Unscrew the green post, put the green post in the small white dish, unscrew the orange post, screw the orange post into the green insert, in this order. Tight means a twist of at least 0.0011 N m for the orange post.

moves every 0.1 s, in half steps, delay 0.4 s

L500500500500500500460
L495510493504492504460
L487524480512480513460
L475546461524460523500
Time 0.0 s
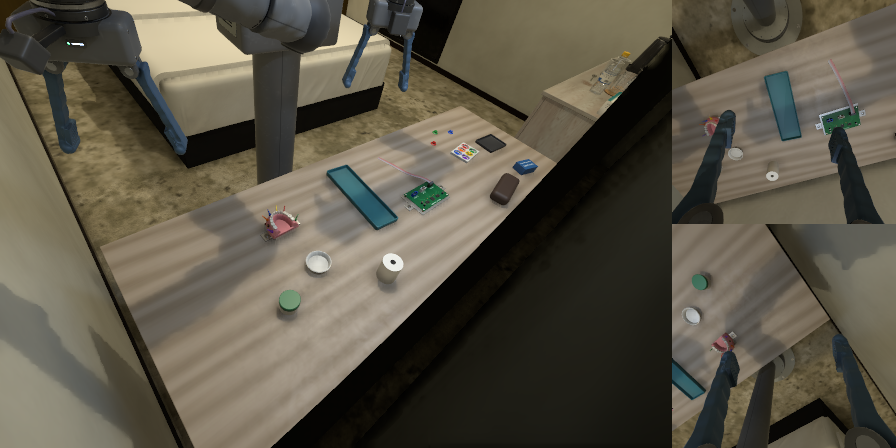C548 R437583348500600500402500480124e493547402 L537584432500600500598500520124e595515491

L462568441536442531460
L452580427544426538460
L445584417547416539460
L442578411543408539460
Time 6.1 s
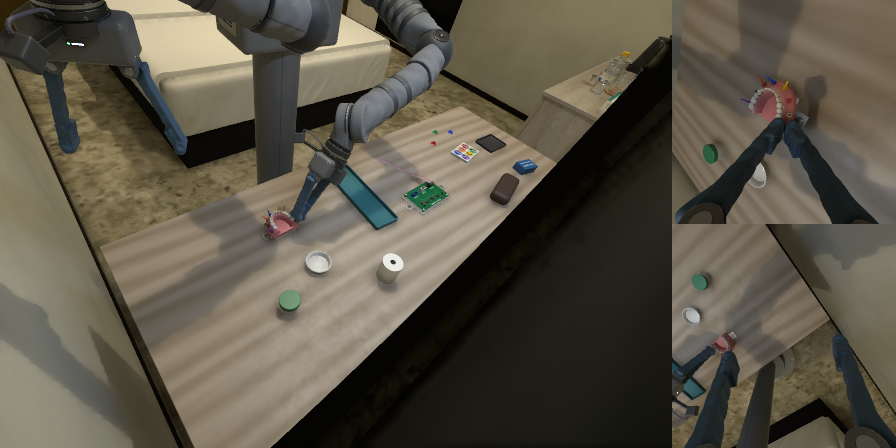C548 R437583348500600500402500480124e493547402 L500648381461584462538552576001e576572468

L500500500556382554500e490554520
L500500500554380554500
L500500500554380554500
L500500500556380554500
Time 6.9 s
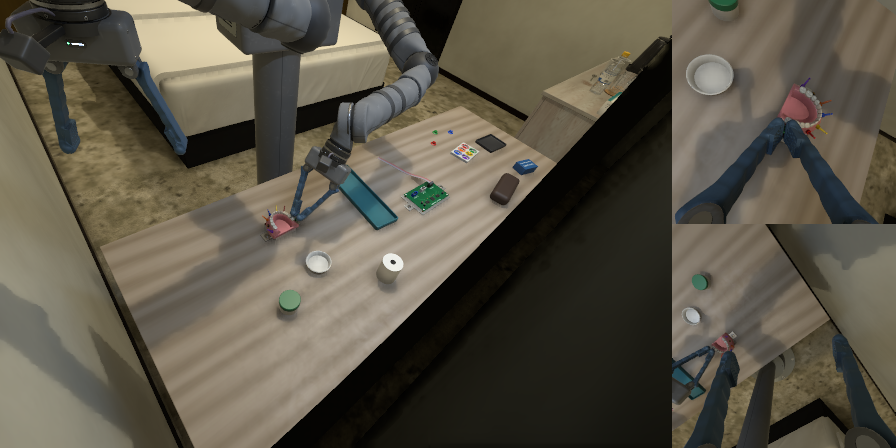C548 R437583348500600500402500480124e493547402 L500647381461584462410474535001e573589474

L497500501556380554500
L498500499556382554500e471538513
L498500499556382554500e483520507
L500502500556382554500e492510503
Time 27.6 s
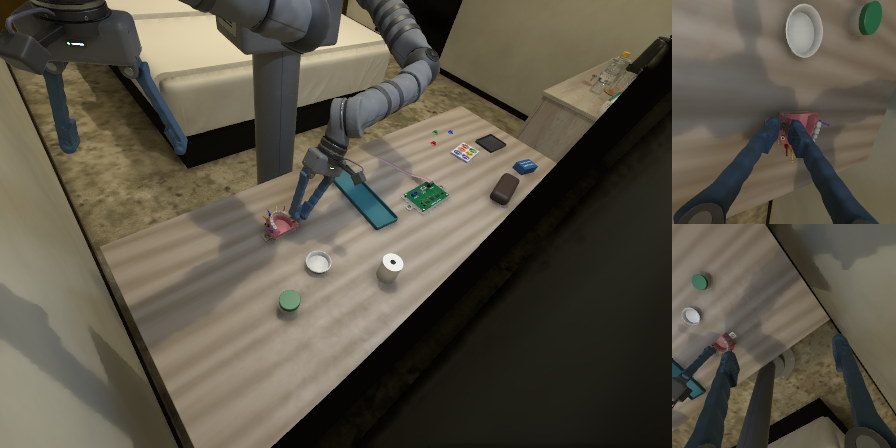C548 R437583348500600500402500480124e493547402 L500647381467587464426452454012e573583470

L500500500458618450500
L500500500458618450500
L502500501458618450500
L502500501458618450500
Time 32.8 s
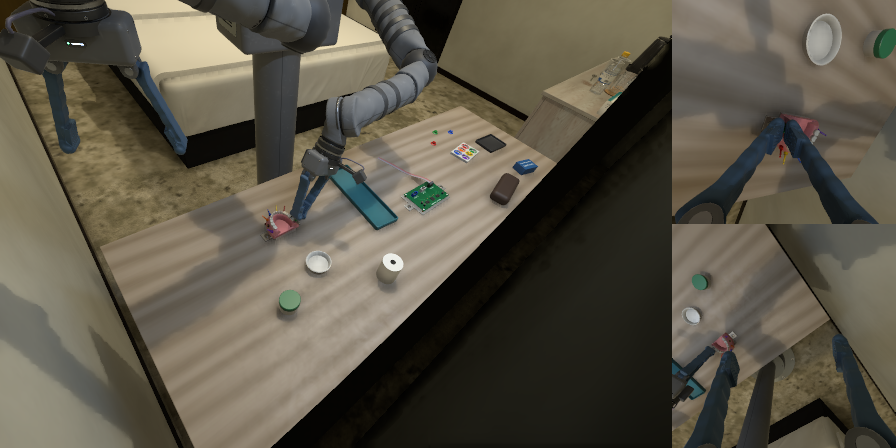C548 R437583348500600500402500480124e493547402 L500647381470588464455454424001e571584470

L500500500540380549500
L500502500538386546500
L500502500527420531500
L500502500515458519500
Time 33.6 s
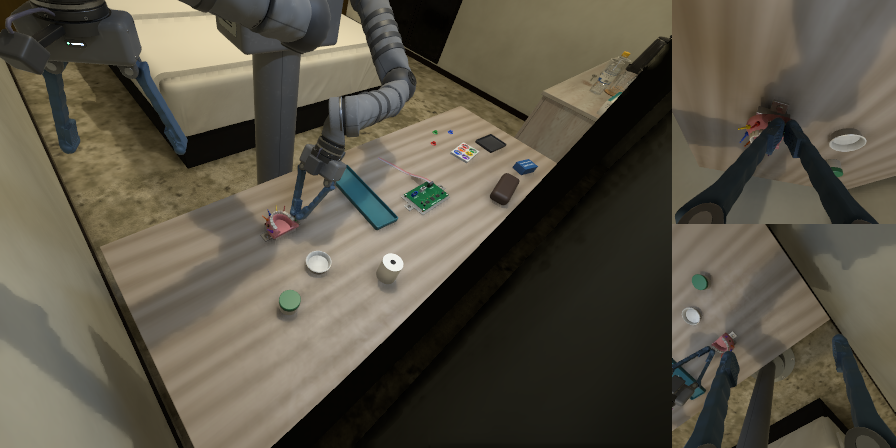C548 R437583348500600500402500480124e493547402 L500647381470589465580503440001e562600475

hold
L500498500
L502496501501500498510
L502496501500500500506
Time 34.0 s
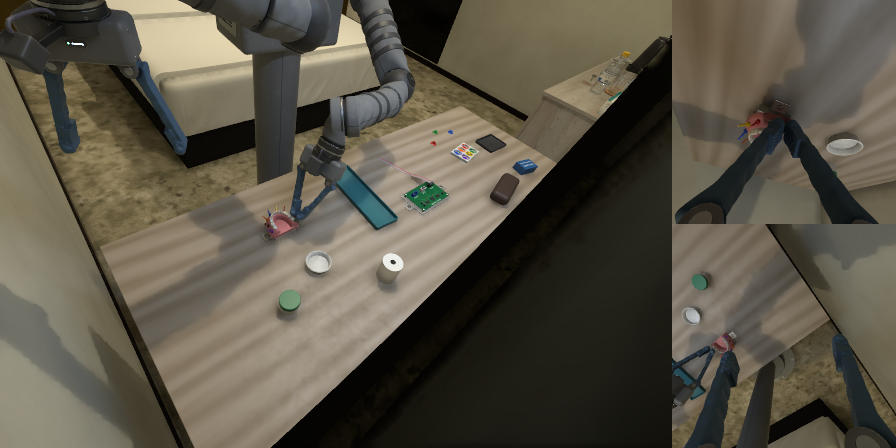C548 R437583348500600500402500480124e493547402 L500647381469588464581504441001e562600475

hold
hold
L500498500497508496500
L500500500485540486500
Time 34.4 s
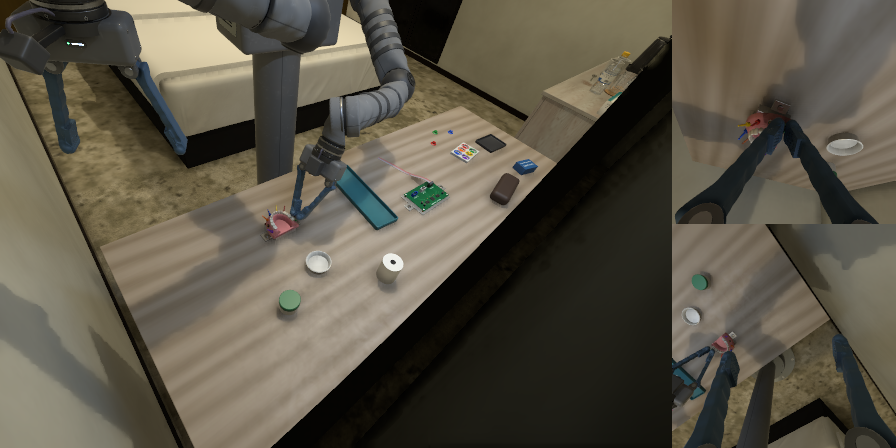C548 R437583348500600500402500480124e493547402 L500647381470589465581504441001e562600475

L500500500471578472500
L500500500461604462500
L500500500456616458500
L500498500454618457500
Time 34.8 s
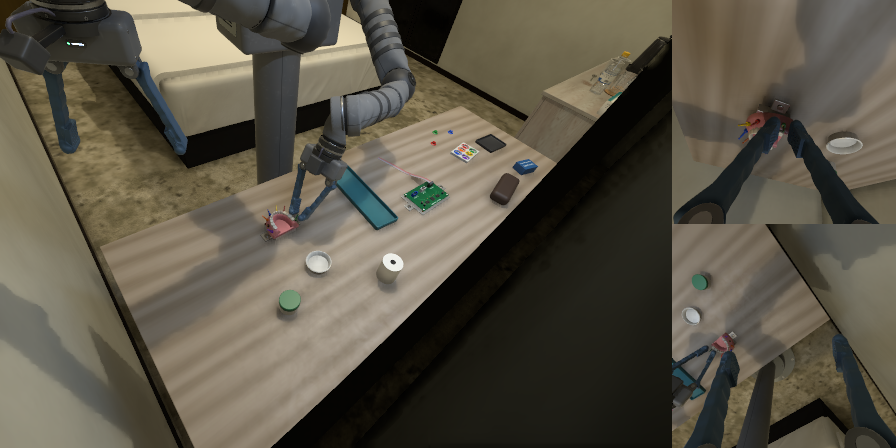C548 R437583348500600500402500480124e493547402 L500647381470588464579503439012e563600475

L500500500453618456500
L500500500450618457500
L499500502450618457496
L500500500448616456500
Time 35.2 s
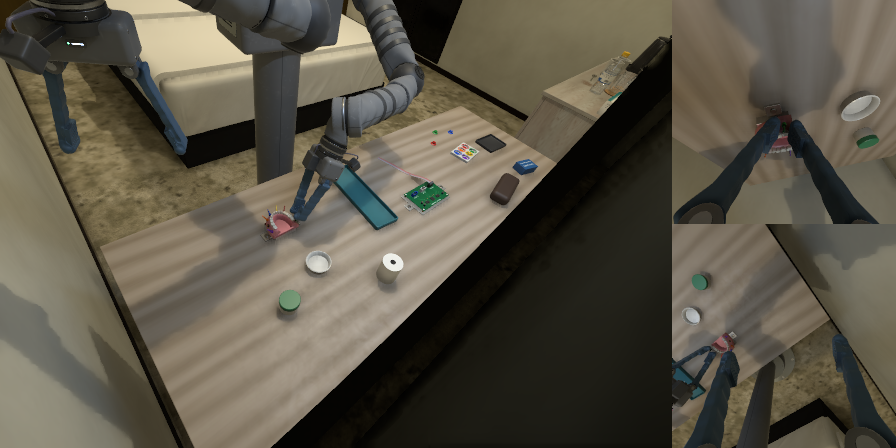C548 R437583348500600500402500480124e493547402 L500647381467587463530473408012e567595474

L500500500446616455500
L500500500446616455500
L500498500444616454500
L502500501444614454500
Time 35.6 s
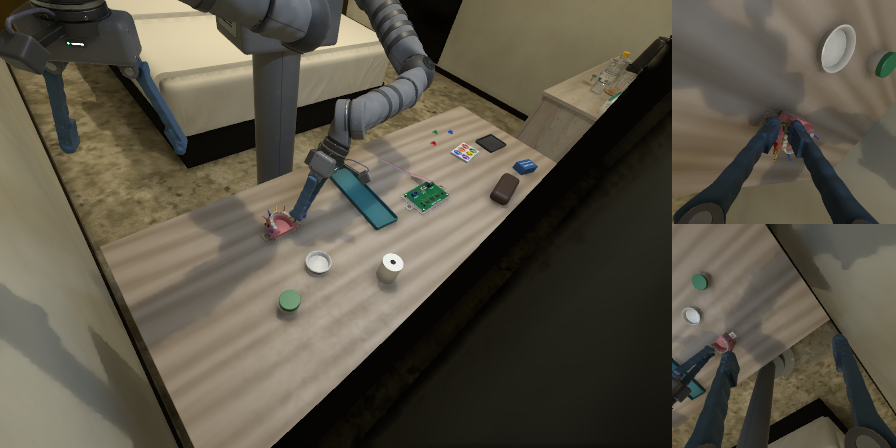C548 R437583348500600500402500480124e493547402 L500647381463585462451448431012e573587473

L502500501443614454500
L500500500441612453500
L500500500444606456500
L498502499460576469500
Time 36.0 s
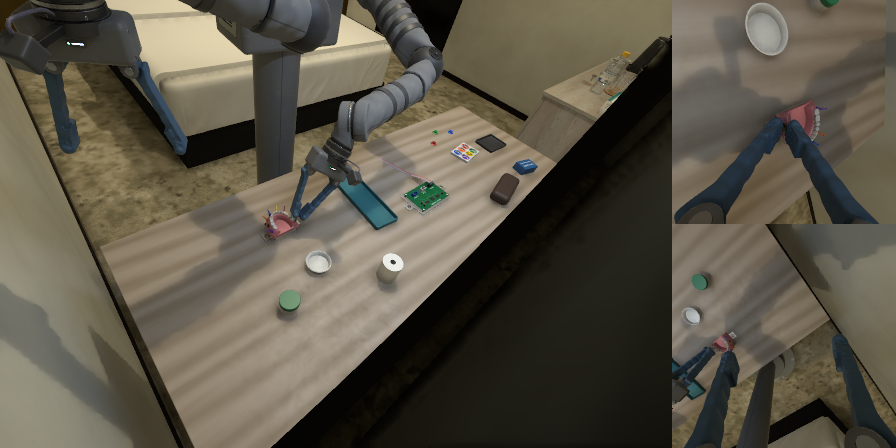C548 R437583348500600500402500480124e493547402 L500647381459583462411455497006e576581472

L499504497
hold
L498502499498504499494
hold
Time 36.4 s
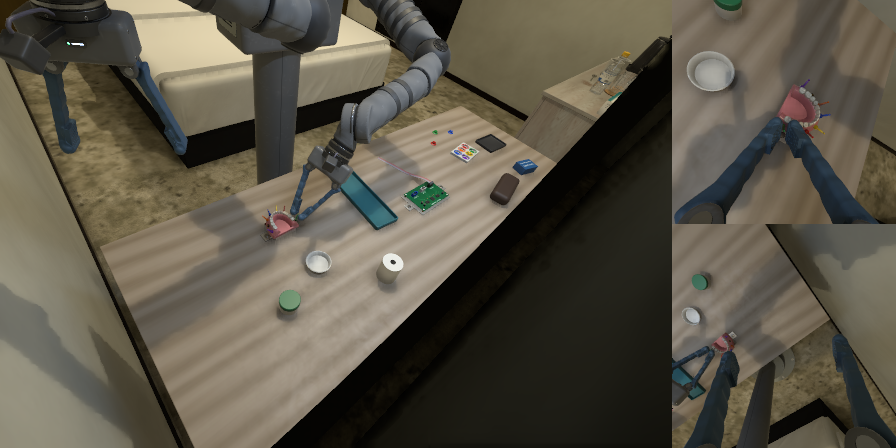C548 R437583348500600500402500480124e493547402 L500647381457581461419484556006e578577471

hold
hold
L500500500504494502500
L498500499519464516500
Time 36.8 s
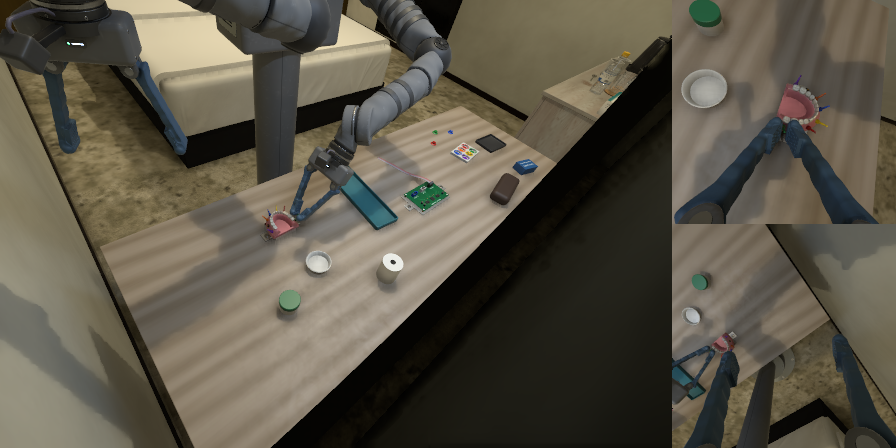C548 R437583348500600500402500480124e493547402 L500647381456581461425491565006e578576471

L498500499537432534500
L498500499551406546500
L498500499556398550500
L498500499557394551500
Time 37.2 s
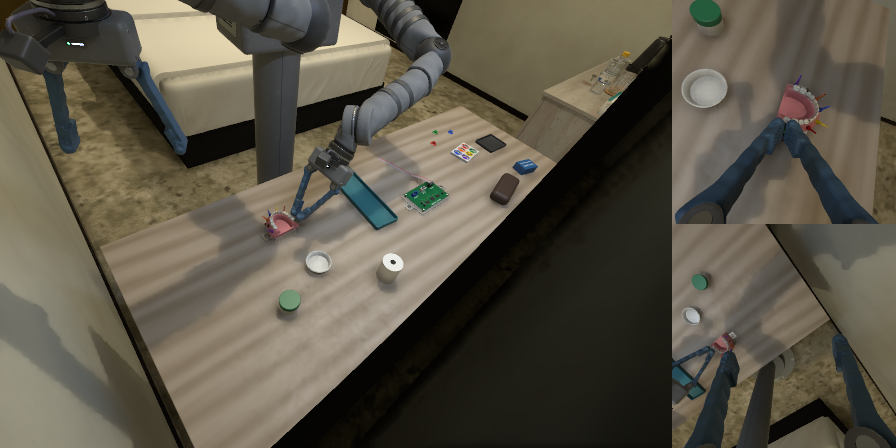C548 R437583348500600500402500480124e493547402 L500647381456581461422487561002e578576471

L499502502556394553500
L499502502556392553500
L498500499556392553500
L498500499557394551500e486536511
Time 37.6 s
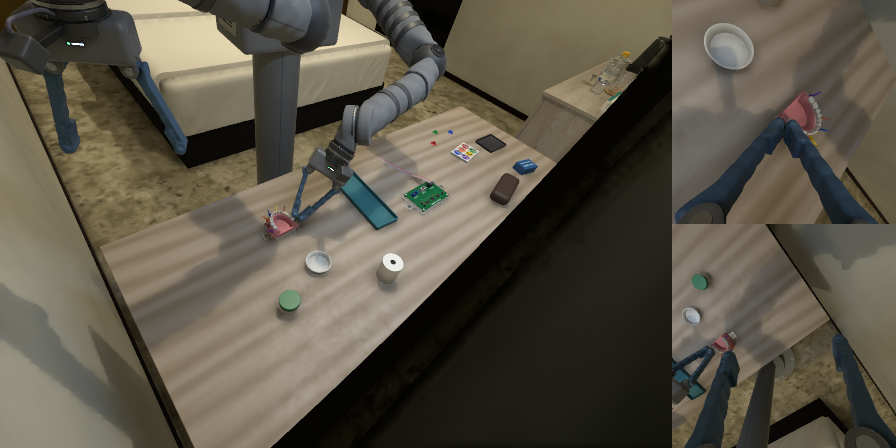C548 R437583348500600500402500480124e493547402 L500647381456581461410457510002e577581472

L498500499557394551500
L498500499557394551500
L500502500556394553500
L500502500556394553500
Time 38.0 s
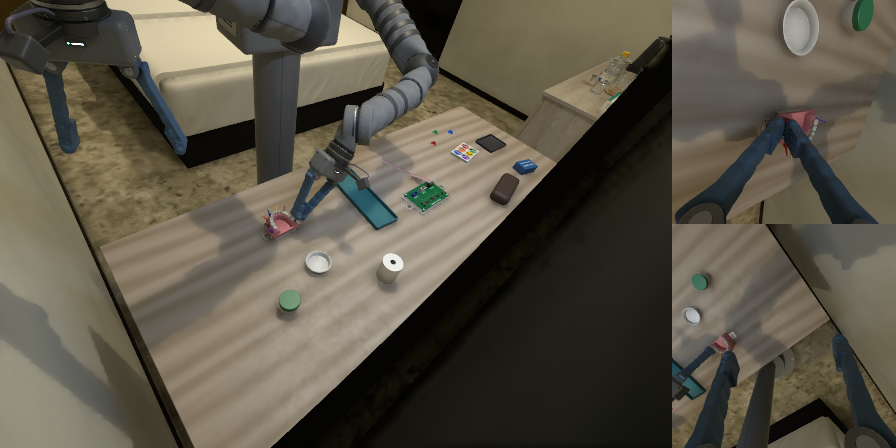C548 R437583348500600500402500480124e493547402 L500647381456581461442441443002e575588475

L500502500556394553500
L500502500559392552500
L500502500559392552500
L500502500559394552500
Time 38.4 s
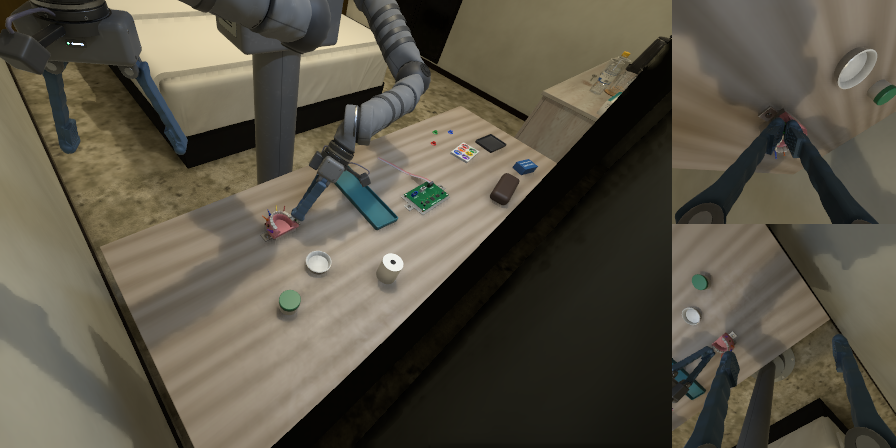C548 R437583348500600500402500480124e493547402 L500647381456581461506459409002e572594477

L500502500554400549500
L500502500539428535500
hold
L501498503
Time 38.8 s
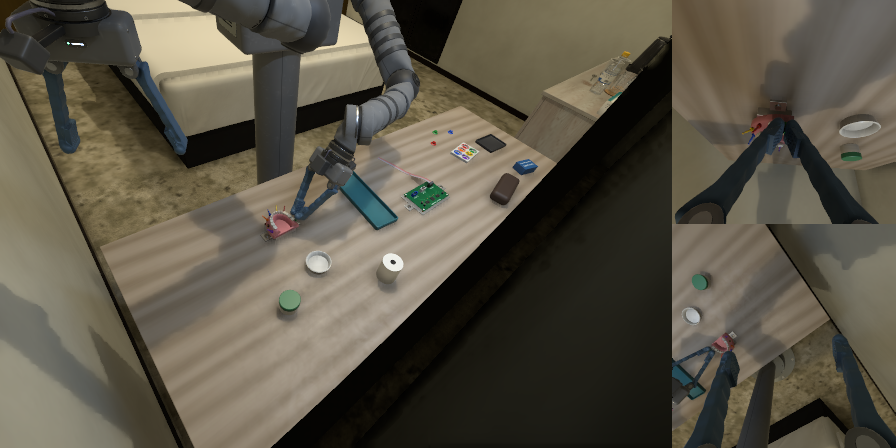C548 R437583348500600500402500480124e493547402 L500647381456581461573507432001e566603480

L503494504
hold
L501496503500500500500
hold
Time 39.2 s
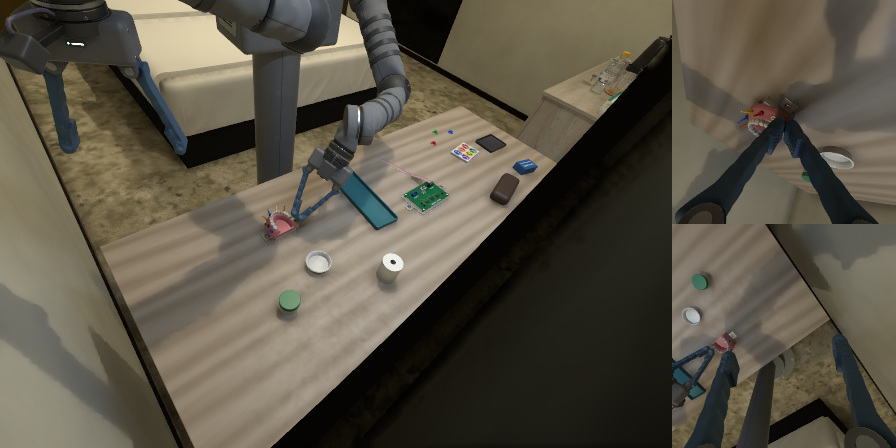C548 R437583348500600500402500480124e493547402 L500647381456581461587528460001e562607481

hold
hold
L502494501
L504490504
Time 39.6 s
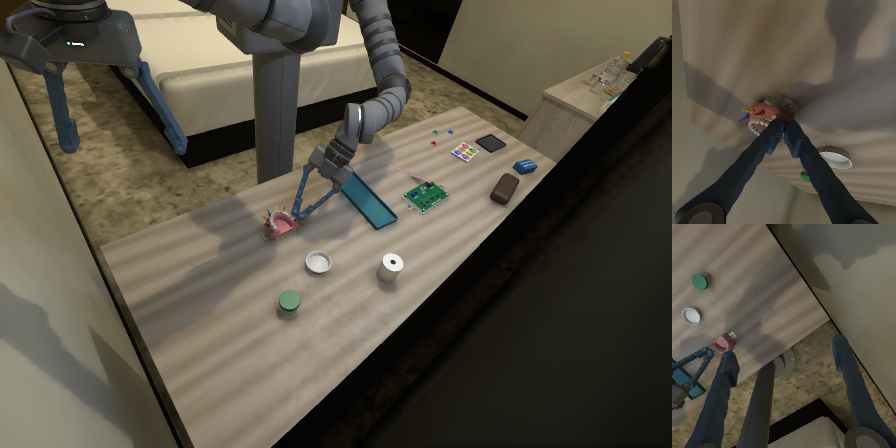C548 R437583348500600500402500480124e493547402 L500646381456581461588528461001e563607481

L507480508
L511474510499504497500
L515470505489520486500
L520470496479542470500
L526472479468566453500
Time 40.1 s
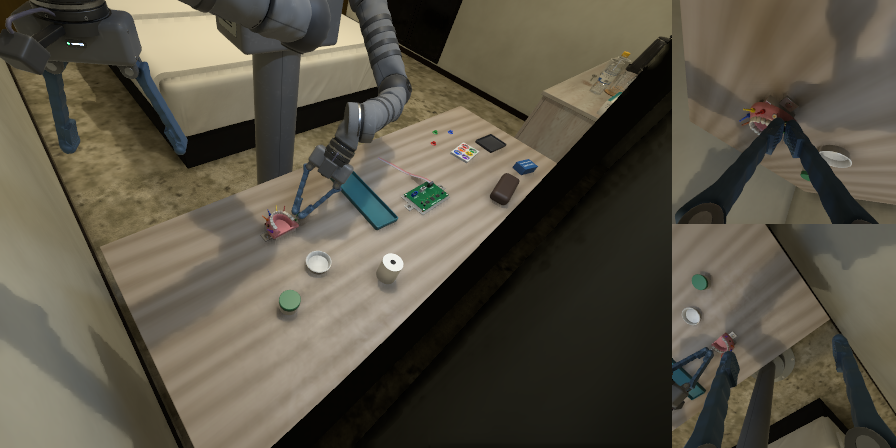C548 R437583348500600500402500480124e493547402 L500646381456581461588528461001e563607482

L531474464461586438500
L533480452459598430500
L532484444461604427500
L531490442464606424500
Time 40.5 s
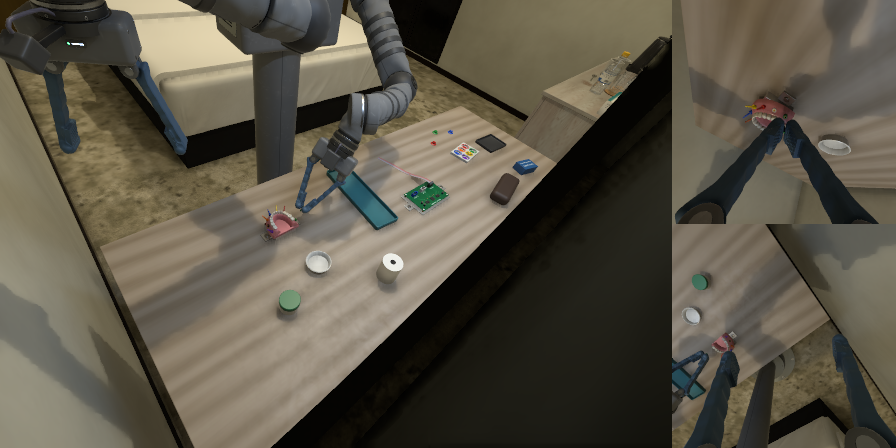C548 R437583348500600500402500480124e493547402 L502641382459582461585520451001e567603481

L530492439467608423500
L530498439471608423500
L529502438477610426500
L526508439482610424500
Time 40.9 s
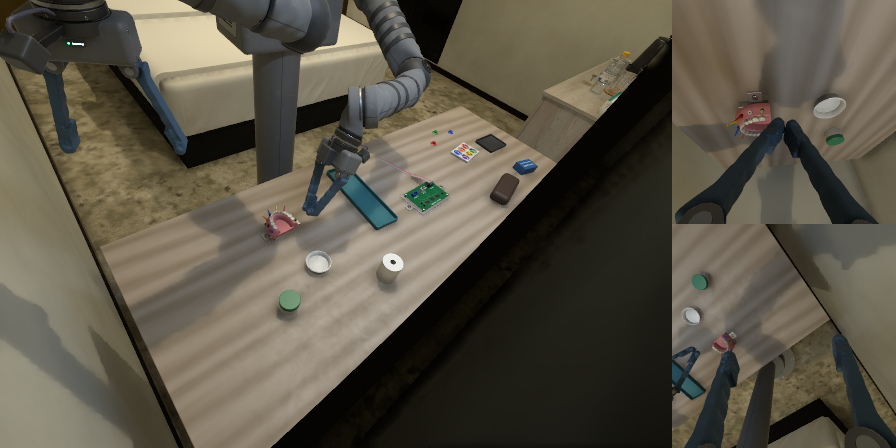C548 R437583348500600500402500480124e493547402 L508637374471587460539473412001e570585470

L522512442486608426500
L515516452489594437500
L511518465494574450500
L508514479497546470500
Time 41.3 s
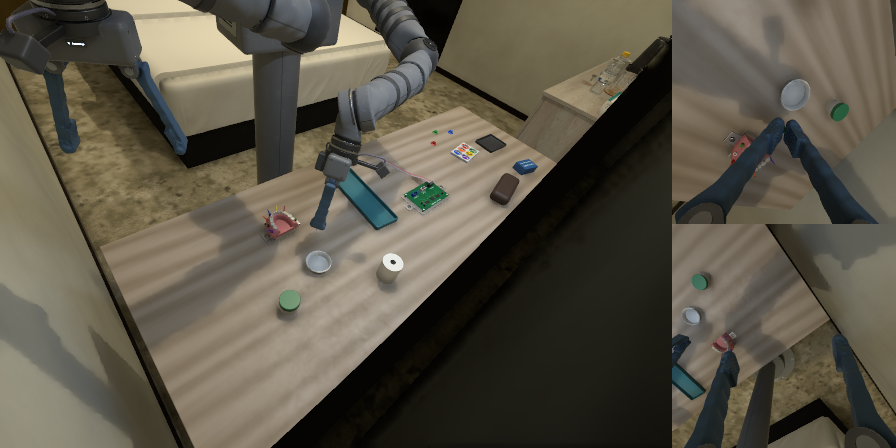C548 R437583348500600500402500480124e493547402 L513637365484590460473457414001e566574463

hold
hold
hold
hold
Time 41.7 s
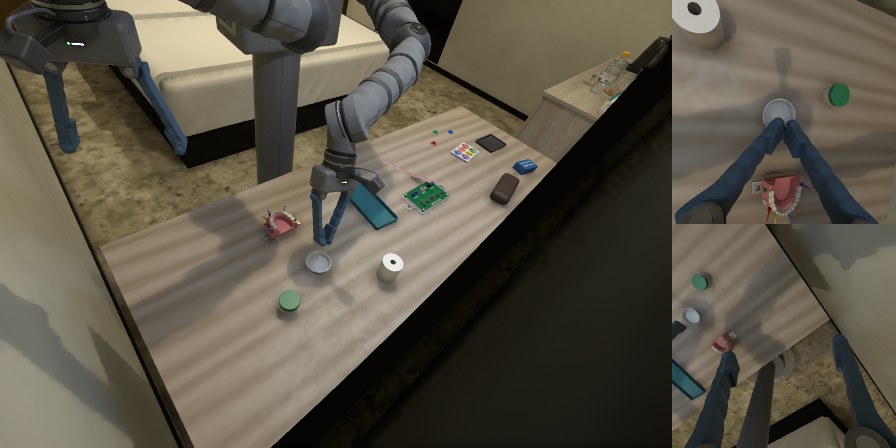C548 R437583348500600500402500480124e493547402 L516640356496591460419473448001e556567456

L495528488
L491554478
L490564479
L493554487
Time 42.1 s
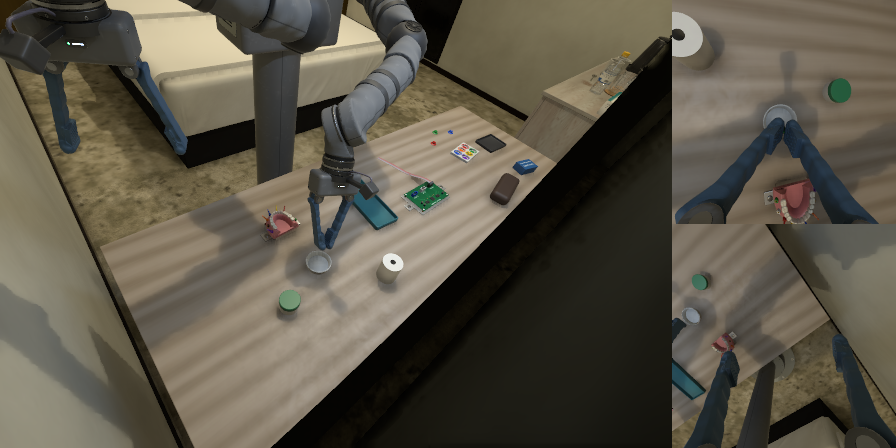C548 R437583348500600500402500480124e493547402 L516641355498591459412479457001e554566455

L498538495
L500526500498500499510
L500512500498500499506
hold
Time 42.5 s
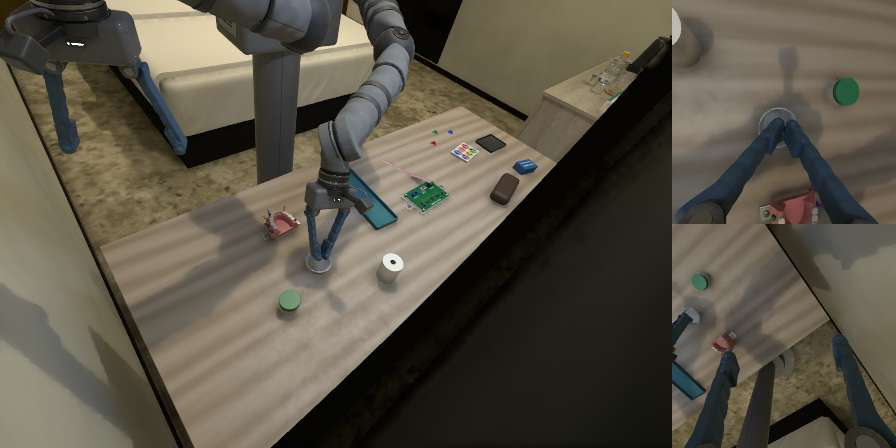C548 R437583348500600500402500480124e493547402 L515650352497592460412479457001e546571454

hold
hold
hold
hold
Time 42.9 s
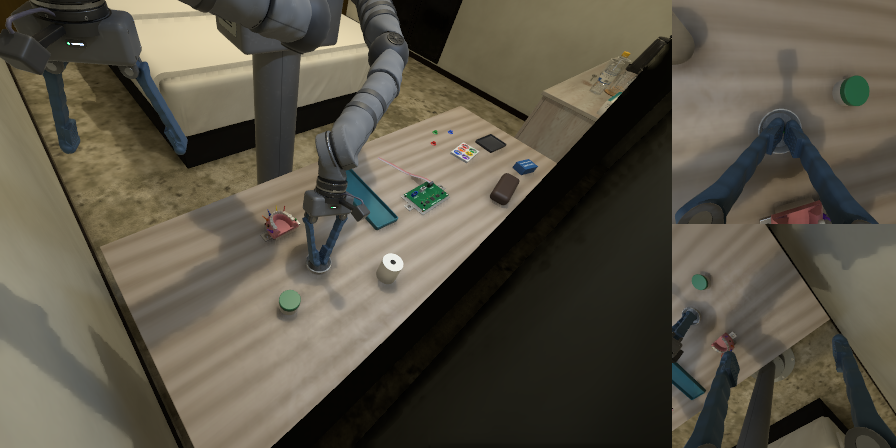C548 R437583348500600500402500480124e493547402 L515653352498591459412479457001e545573454

hold
L500488500
L500474500
L500450500
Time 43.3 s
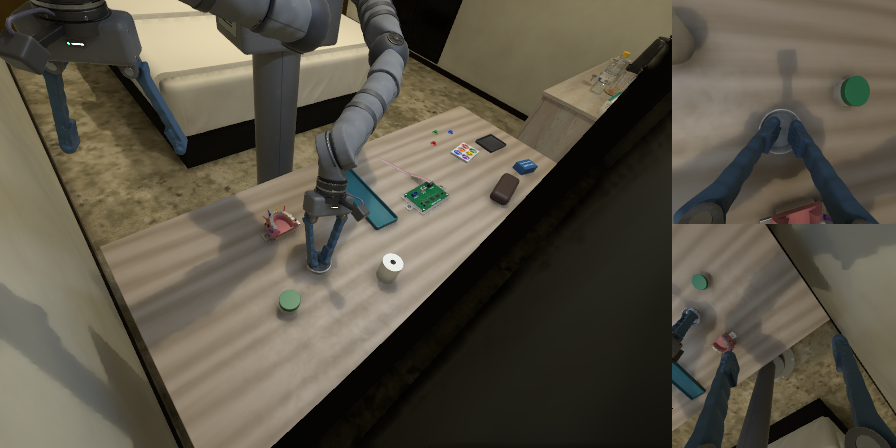C548 R437583348500600500402500480124e493547402 L515653352498591459412479457012e545573455

L503428499500500500510
L516400499500498500500
L533378496500496500500
L548360497500494500500
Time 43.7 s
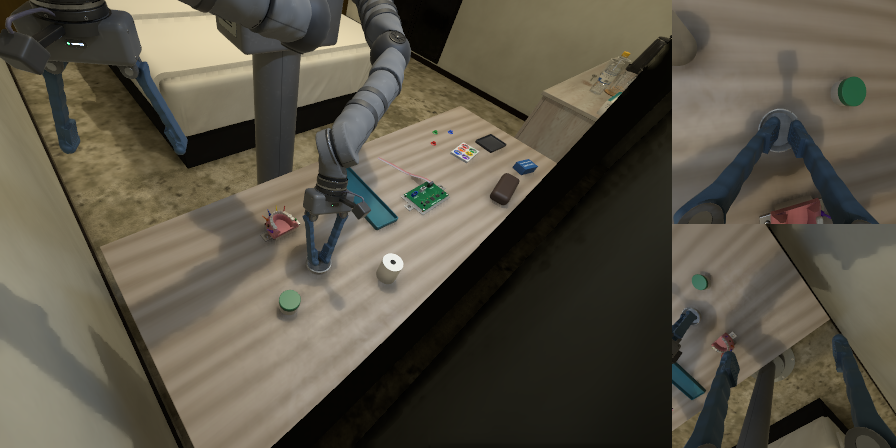C548 R437583348500600500402500480124e493547402 L515650352498591459412479457012e546573454

L556354499502492501500
L559354498502492501500
L562358497502492501500
L564368496501492498500
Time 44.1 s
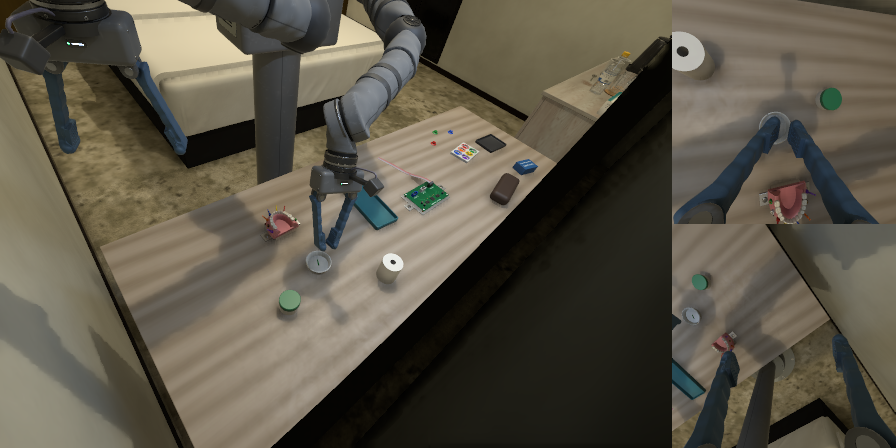C548 R437583348500600500402500480124e493547402 L518633352499591459413479456017e552564454

L566378497500490500500
L570394499500490500500
L571406497502490501500
L571422497502490501500
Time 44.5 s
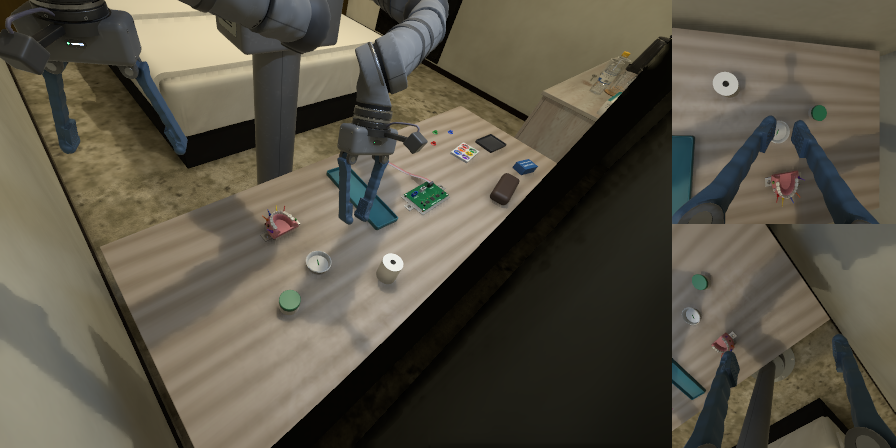C548 R437583348500600500402500480124e493547402 L530606351501591459416478451022e560545456

L573436496500490500500
L575454497500490500500
L571470497501492498500
L548484497501494498500
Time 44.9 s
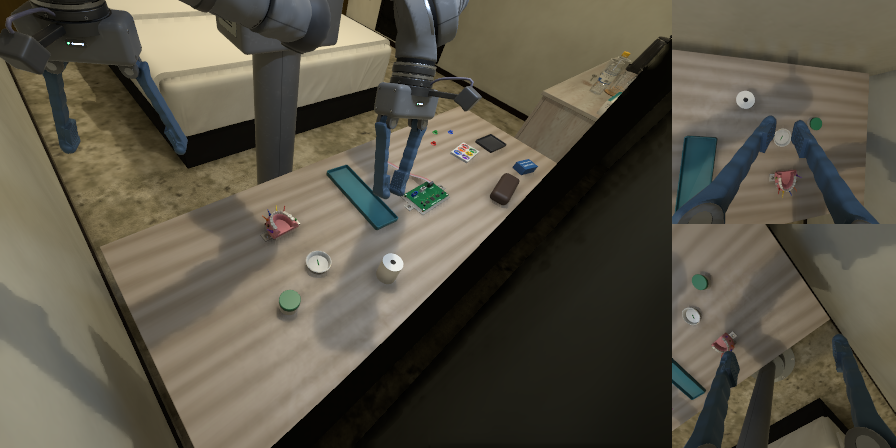C548 R437583348500600500402500480124e493547402 L540591351503591459418478447022e563538457

L525494499
hold
hold
hold
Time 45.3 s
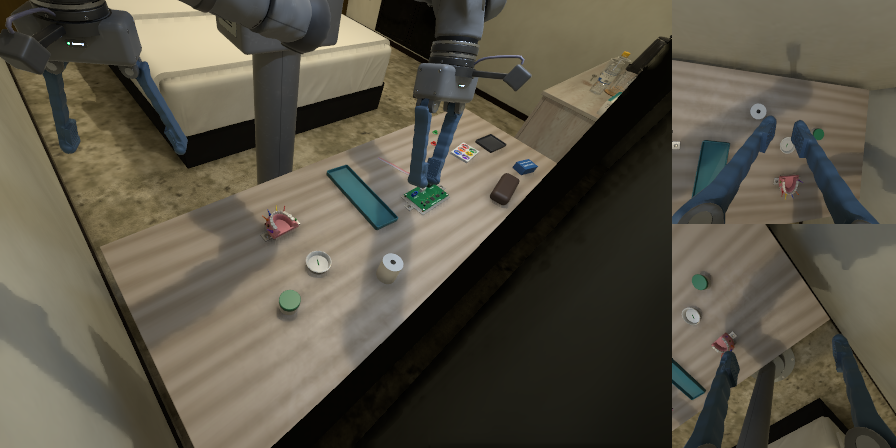C548 R437583348500600500402500480124e493547402 L553583350505591460421479442022e564532458

R491512482491488509460
R481526462484474519460
R472542435472454533460
R468552417464438545500
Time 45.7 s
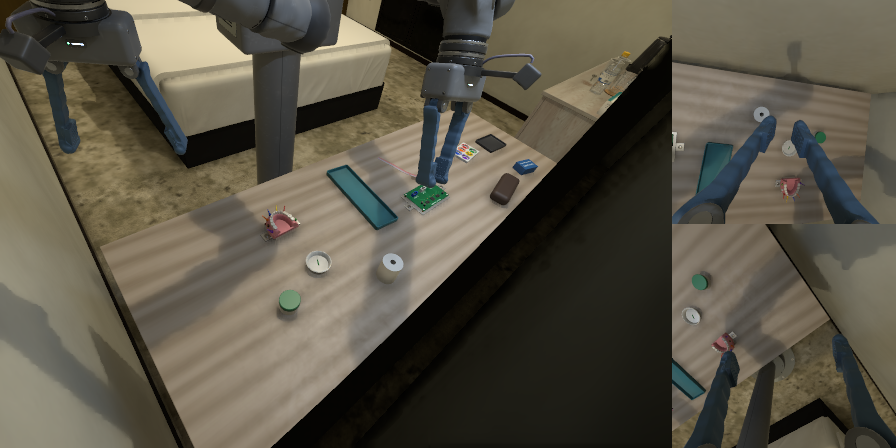C548 R437583348500600500402500480124e493547402 L554582350506591460422479442022e564532458

R470556411459424556460
R478554415460418563460
R486552428462414568460e445698571
R493548443466412572460
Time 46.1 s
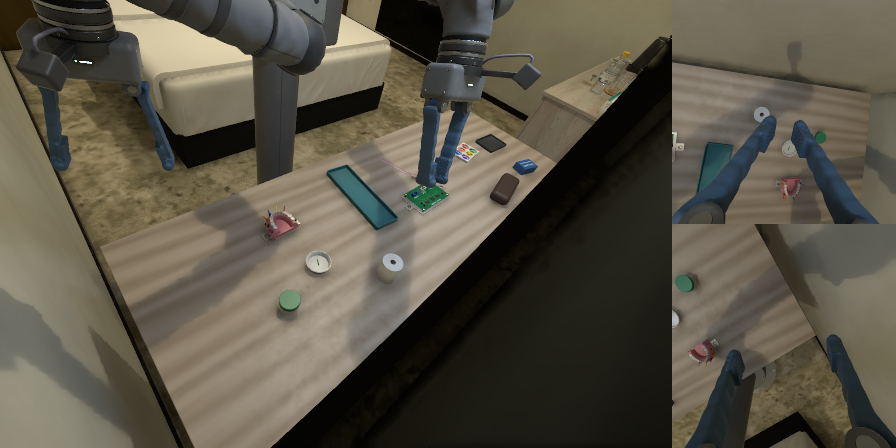C548 R433588339486598486410481461086e492564403 L554582350506591460422479442022e564532458

R498542459469412576460
R503534472469414581473
R507526486470416583500
R513520496472420584500
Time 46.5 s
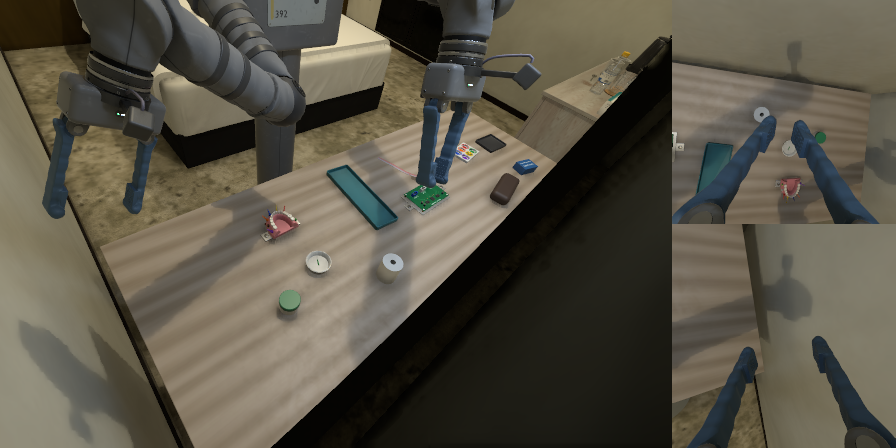C548 R430598326465582454452443434049e484597413 L554582350506591460422479442022e564532458

R516514504474432574500
R516510508480448559500
R512504508486468538500
hold
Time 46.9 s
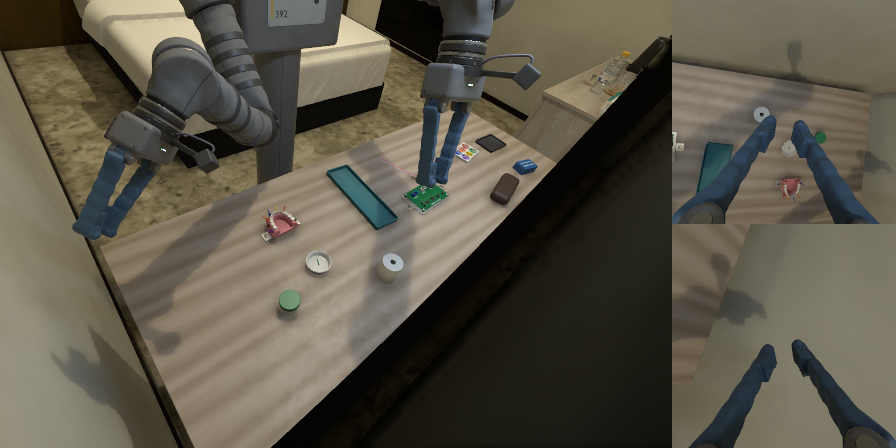C548 R430602322462558428510425435022e471618427 L554582350506591460422479442022e564532458

hold
hold
hold
R501502503495488515500
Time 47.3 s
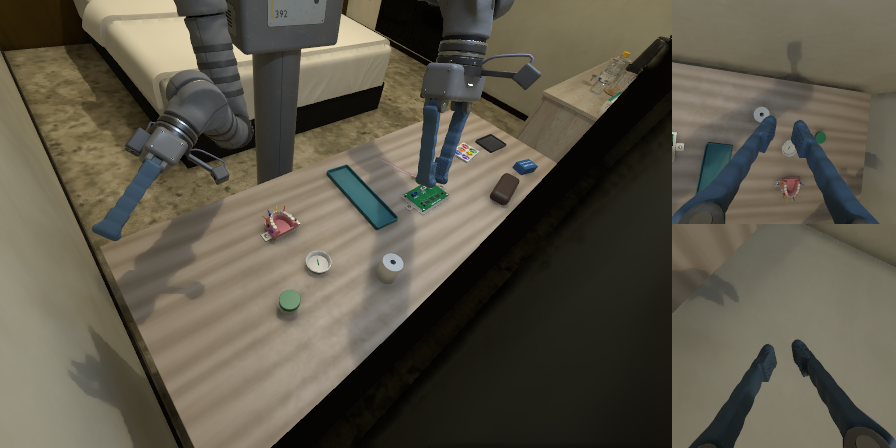C548 R432604324469537413552429451022e449634444 L554582350506591460422479442022e564532458

R505502507488474532500
R512506517480456557500
R522508524473442576500
R528512534470434588500
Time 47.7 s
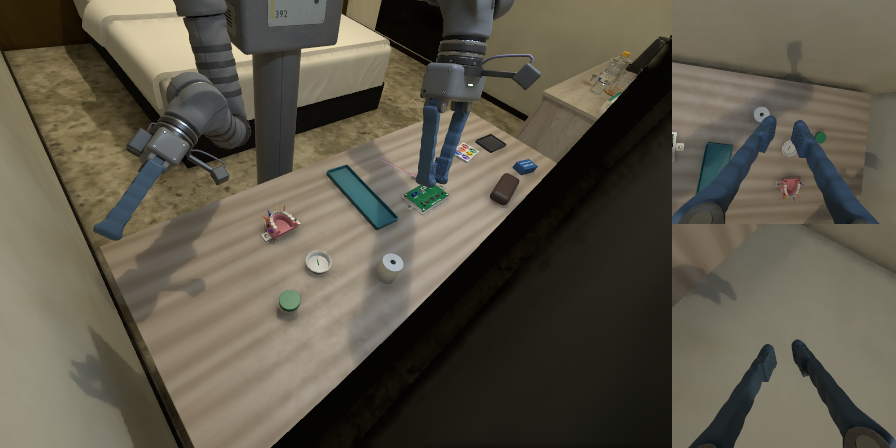C548 R432604324470536412554430453022e448634445 L554582350506591460422479442022e564532458

R533514541469430594500
R535516546467428593500
R535520551466428595500e254398536
R537524556464428594500e284384520
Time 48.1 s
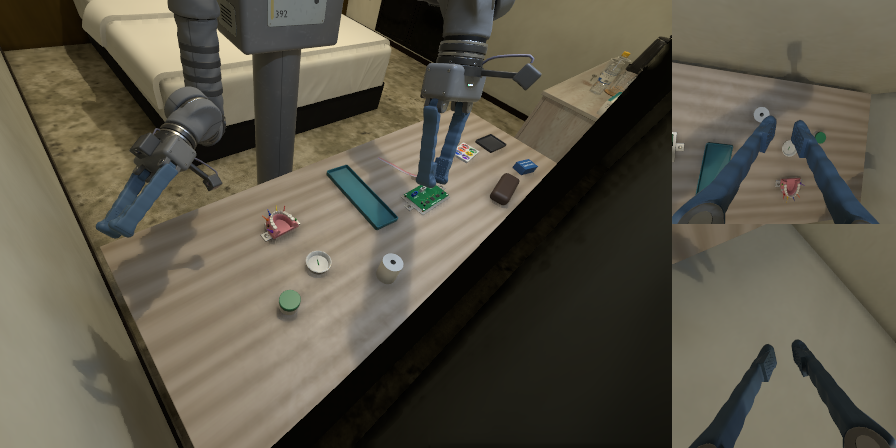C548 R434605326483518403583449476022e429638454 L554582350506591460422479442022e564532458

R539528562460430594500e327384510
R541532565456430592500e377402508
R542536568453430590500
R543540571449430589500
